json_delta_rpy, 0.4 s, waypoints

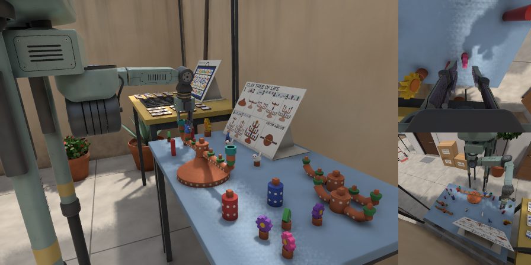R 578 467 89, -1 15 -99, -100 -8 0, 32. Base. Camera 266 -641 408, 31 90 -29, 94 -34 -5

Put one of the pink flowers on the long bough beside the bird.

{"arm": {"position": {"x": -0.3, "y": 0.3, "z": -47.1}, "rotation": {"roll": -0.1, "pitch": 0.0, "yaw": -0.9}}}
